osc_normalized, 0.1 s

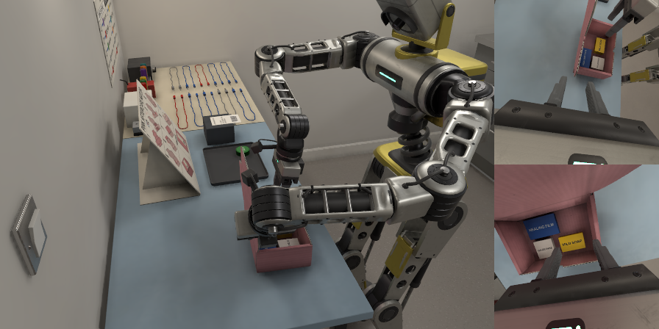R 414 15 114, 19 -2 -98, -15 -99 0, 60. L 541 249 205, -10 -61 -79, -99 15 2, 37. Base. Camera 744 890 789, -23 -82 -52, -96 29 -3

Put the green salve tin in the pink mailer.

[-0.010, -0.144, -0.002, 0.000, 0.000, 0.000, -0.09, 0.000, 0.000, 0.000, 0.000, 0.000, 0.000, 0.33, 0.000, 0.000, 0.000]
